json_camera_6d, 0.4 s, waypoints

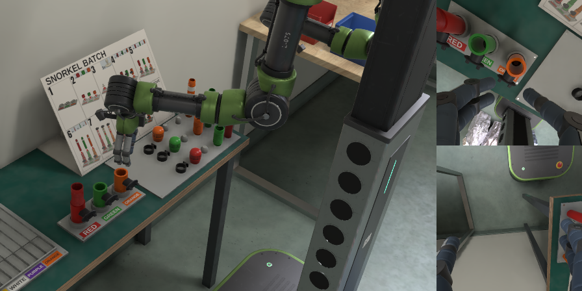R 186 -241 2022, -10 78 61, -59 44 -67, 126, tips 0 -75 146, 12 74 147, -12 74 147. L -243 25 1669, -12 82 56, 18 -53 83, 35, tips 0 27 145, 12 -26 146, -12 -26 146. Base. Camera 1984, 10 -78 -62
{"right": {"position": [0.186, -0.241, 2.022], "rotation": [0.797, 0.434, -0.420, -0.595, 0.444, -0.670], "gripper": 0.126, "thumb": [0.000, -0.075, 0.146], "index": [0.012, 0.074, 0.147], "middle": [-0.012, 0.074, 0.147]}, "left": {"position": [-0.243, 0.025, 1.669], "rotation": [-0.976, -0.200, 0.082, 0.178, -0.535, 0.826], "gripper": 0.035, "thumb": [0.000, 0.027, 0.145], "index": [0.012, -0.026, 0.146], "middle": [-0.012, -0.026, 0.146]}, "base": [0.000, 0.000, 0.000]}

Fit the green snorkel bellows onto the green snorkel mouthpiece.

{"right": {"position": [0.186, -0.241, 2.022], "rotation": [0.797, 0.434, -0.420, -0.595, 0.444, -0.670], "gripper": 0.126, "thumb": [0.000, -0.075, 0.146], "index": [0.012, 0.074, 0.147], "middle": [-0.012, 0.074, 0.147]}, "left": {"position": [-0.130, -0.026, 1.782], "rotation": [-0.988, -0.151, 0.016, 0.102, -0.579, 0.809], "gripper": 0.036, "thumb": [0.000, 0.027, 0.145], "index": [0.012, -0.025, 0.146], "middle": [-0.012, -0.026, 0.147]}, "base": [0.000, 0.000, 0.000]}
